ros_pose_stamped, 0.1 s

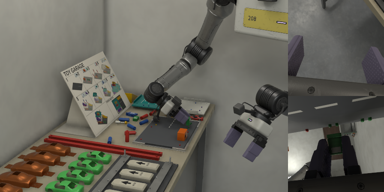R 173 -300 54, -42 71 -57, -86 -51 0, 21. L 466 198 181, 54 -19 -82, -34 -94 0, 94. Base. Camera 1451 893 724, -62 -72 -31, -76 65 2
right_pose: {position: {x: 0.1728, y: -0.3004, z: 0.0539}, orientation: {x: -0.770, y: 0.437, z: 0.404, w: 0.229}}
right_gripper: {position: 0.0205}
left_pose: {position: {x: 0.4659, y: 0.1976, z: 0.1809}, orientation: {x: 0.940, y: -0.164, z: 0.296, w: 0.050}}
left_gripper: {position: 0.0940}
base: {forward: 0.0000, left: 0.0000, turn_left: 0.000}

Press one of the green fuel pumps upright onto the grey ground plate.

right_pose: {position: {x: 0.1721, y: -0.2996, z: 0.0482}, orientation: {x: -0.771, y: 0.437, z: 0.402, w: 0.228}}
right_gripper: {position: 0.0000}
left_pose: {position: {x: 0.4655, y: 0.1978, z: 0.1809}, orientation: {x: 0.940, y: -0.165, z: 0.296, w: 0.050}}
base: {forward: 0.0000, left: 0.0002, turn_left: 0.000}
